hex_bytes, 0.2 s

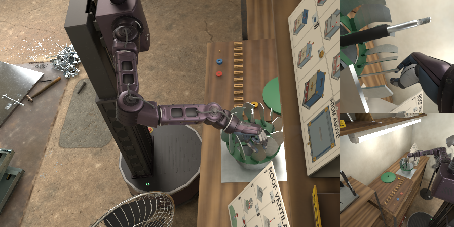R 96 1160 741, 30 78 -55, 95 -26 16, 7, tips 12 25 104, 13 53 105, 5 37 62, -8 34 55, -18 33 50. Base. Camera 1356, -14 77 62, 98 18 0

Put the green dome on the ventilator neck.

8247DE7CF800800800E7E800800800800800800800800800800800800800800800800800800
